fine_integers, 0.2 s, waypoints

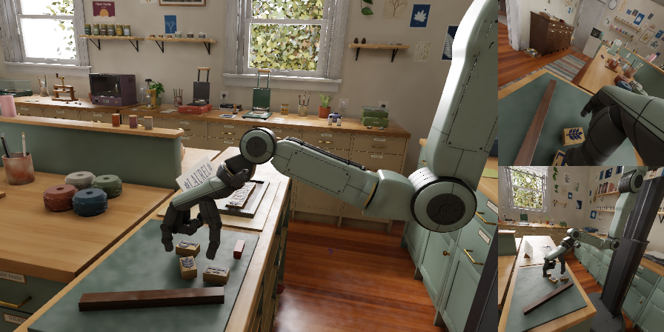R 566 50 930, 2 19 -98, 100 -1 1, 49, tips 19 9 148, 20 102 150, 7 53 89, -13 48 80. Base. Camera 331 595 1305, 20 -93 -31, -97 -22 4
56609,5029,92964,-21365,-21168,-2208,4912,1924,902,14836,1956,10197,15014,747,5251,8940,-1347,4830,7960,0,0,0

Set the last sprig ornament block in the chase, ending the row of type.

56100,5059,92959,-26232,-16894,-2104,4853,1937,933,14839,1959,10219,15014,745,5257,8885,-1345,4830,7971,0,0,10
